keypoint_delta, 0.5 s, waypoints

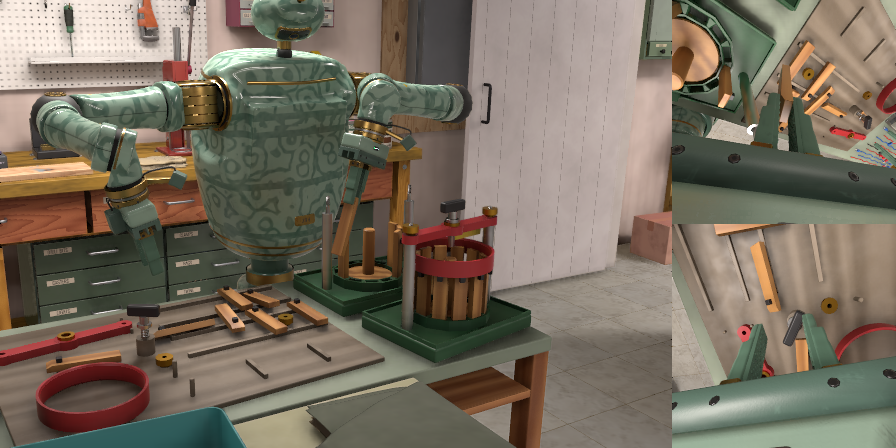R -313 397 1197, 19 96 19, 51 7 -86, 39. L 36 332 1415, -24 94 -22, -53 -32 -78, 11. Base. Camera 570, 0 26 96, 100 -1 0

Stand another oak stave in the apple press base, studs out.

R445535477474510472464506467 L527508512525517553532502503 B500500500
